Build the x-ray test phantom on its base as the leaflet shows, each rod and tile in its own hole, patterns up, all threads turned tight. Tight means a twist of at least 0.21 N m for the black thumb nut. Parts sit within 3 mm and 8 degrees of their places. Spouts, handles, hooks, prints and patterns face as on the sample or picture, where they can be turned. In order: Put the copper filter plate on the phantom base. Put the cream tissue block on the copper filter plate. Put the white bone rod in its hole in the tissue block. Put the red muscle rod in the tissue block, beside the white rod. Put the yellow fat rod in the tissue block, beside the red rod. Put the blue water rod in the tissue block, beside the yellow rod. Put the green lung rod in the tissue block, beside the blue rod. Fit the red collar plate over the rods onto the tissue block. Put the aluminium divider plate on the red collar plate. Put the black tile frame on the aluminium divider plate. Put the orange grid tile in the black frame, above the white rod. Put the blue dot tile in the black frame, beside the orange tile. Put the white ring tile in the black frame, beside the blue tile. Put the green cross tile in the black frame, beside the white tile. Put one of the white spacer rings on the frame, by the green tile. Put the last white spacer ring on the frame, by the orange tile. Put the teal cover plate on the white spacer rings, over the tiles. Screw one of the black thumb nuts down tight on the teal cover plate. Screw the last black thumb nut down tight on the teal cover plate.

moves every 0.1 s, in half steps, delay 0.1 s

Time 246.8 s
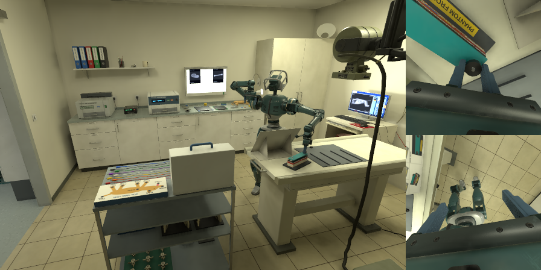C519 R627613809499600500423500564110e594572875 L722694673499600500568501573031e772623728

L502502499500616500500
L502502499500616500500e500496500
L502502499500616500500
L502502499498616501500
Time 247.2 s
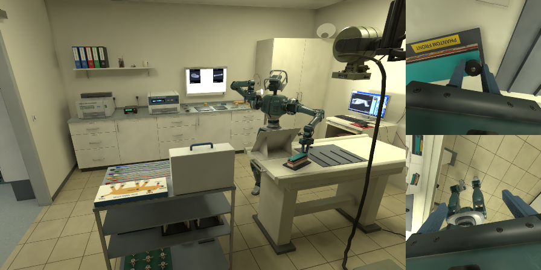C519 R627613809499600500423500564110e594572875 L722694673499600500600501495031e772623728

L502502499498606501510
L502502499500566500506
L499500498500524500500
hold
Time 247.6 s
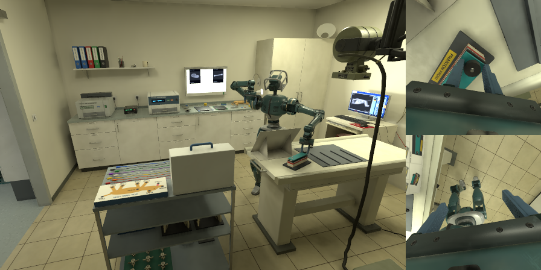C519 R627613809499600500423500564110e594572875 L723695673500600500584500446037e772624728

L498498501500492500500
L498498501500450500500
L500500500500408500500e500494500
L500502500500390500500
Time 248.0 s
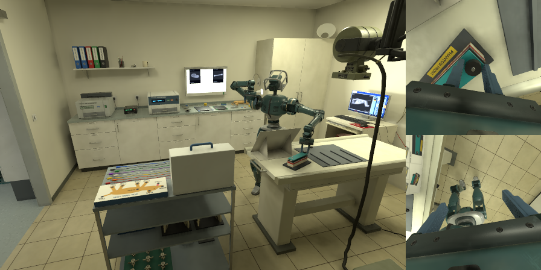C519 R627613809499600500423500564110e594572875 L723694673500600500598500479037e772623728

L499500498500386500500
L500500500500384500500
L500500500500384500500e499494498
L500500500500384500500
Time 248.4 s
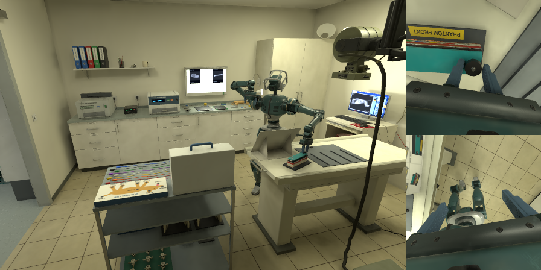C519 R627613809499600500423500564110e594572875 L723694673499600500579501561037e772623728

L500498500500386500500
L501500502500386500500
L500500500500384500500
L500500500500384500500e500494500
